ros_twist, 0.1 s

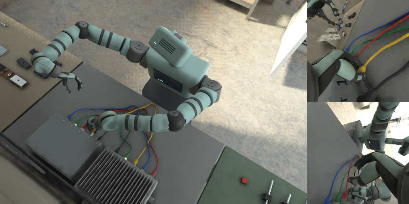R 485 -365 153, 29 44 -85, -84 54 0, 34, tips 13 16 105, 20 63 105, 5 62 105. L 579 -176 54, 26 -1 -97, 6 100 0, 14, tips 12 -24 104, 20 -50 105, 6 -50 105. Base. Camera 877 270 1141, -49 -22 -85, -54 84 9

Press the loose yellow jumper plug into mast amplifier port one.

right_twist: {linear: {x: 0.000, y: 0.000, z: 0.000}, angular: {x: 0.00, y: 0.00, z: 0.00}}
right_gripper: {position: 0.034}
right_thumb: {thumb_x: 0.000, thumb_y: 0.000, thumb_z: 0.000}
right_index: {index_x: 0.000, index_y: 0.000, index_z: 0.000}
right_middle: {middle_x: 0.000, middle_y: 0.000, middle_z: 0.000}
left_twist: {linear: {x: 0.035, y: -0.004, z: 0.001}, angular: {x: 0.00, y: 0.00, z: 0.00}}
left_gripper: {position: 0.000}
left_thumb: {thumb_x: 0.000, thumb_y: 0.000, thumb_z: 0.000}
left_index: {index_x: 0.000, index_y: 0.000, index_z: 0.000}
left_middle: {middle_x: 0.000, middle_y: 0.000, middle_z: 0.000}
cmd_vel: {linear: {x: 0.000, y: 0.000}, angular: {z: 0.00}}
